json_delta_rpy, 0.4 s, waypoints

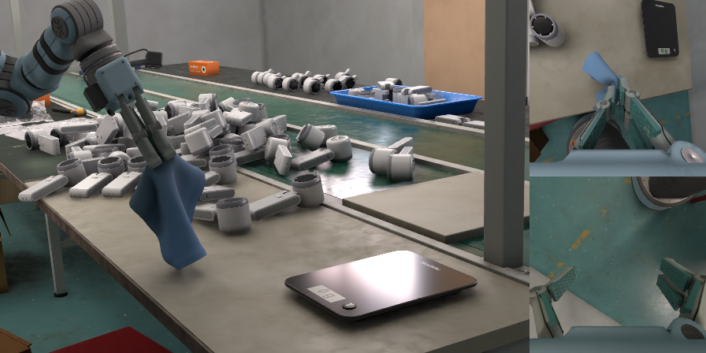R 429 -355 863, 0 0 -100, 0 100 0, 120. L 395 333 933, 48 0 -87, 57 -76 32, 4. Camera 908 -738 1163, -30 93 -23, 95 29 -6

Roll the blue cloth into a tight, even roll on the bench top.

{"right": {"position": {"x": -0.1, "y": 0.0, "z": 0.3}}, "left": {"position": {"x": -36.7, "y": 82.7, "z": 0.6}, "rotation": {"roll": -3.1, "pitch": 16.6, "yaw": 1.6}, "grip": 0.00}}
